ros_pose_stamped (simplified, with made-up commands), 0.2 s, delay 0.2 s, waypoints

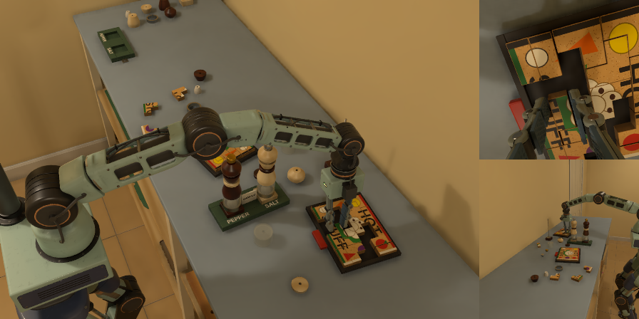R 699 -178 42, -2 -12 -99, 99 -12 0, 30. Base. Camera 97 -806 1135, 30 63 -72, 90 -43 0
pose: {position: {x: 0.6990, y: -0.1775, z: 0.0419}, orientation: {x: 0.746, y: 0.664, z: -0.046, w: 0.040}}
gripper: {position: 0.0298}
base: {forward: 0.0000, left: 0.0000, turn_left: 0.000}

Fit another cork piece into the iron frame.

pose: {position: {x: 0.6984, y: -0.1328, z: 0.0719}, orientation: {x: 0.750, y: 0.659, z: -0.046, w: 0.040}}
gripper: {position: 0.0668}
base: {forward: 0.0000, left: -0.0002, turn_left: 0.000}
